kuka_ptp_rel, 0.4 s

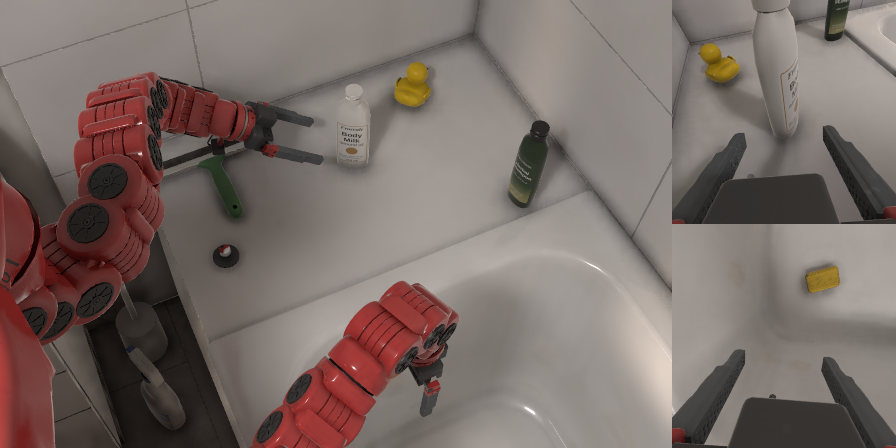R joints 22 17 -33 11 -38 -37 22, 600 24 50, 0 0 -100, 0 -100 0, 80. L joints 20 34 27 -14 61 -19 -131, 641 518 87, 81 -18 -55, -21 -98 0, 80. Torso joints 473. Camera 277 -412 1322, 22 50 -84, 91 -42 -1

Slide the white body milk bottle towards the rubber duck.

R: PTP_REL {A1 0.02, A2 -0.01, A3 -0.02, A4 0.00, A5 -0.05, A6 0.00, A7 -0.02}
L: PTP_REL {A1 -1.36, A2 -0.14, A3 0.84, A4 0.38, A5 -0.64, A6 -0.28, A7 0.88}
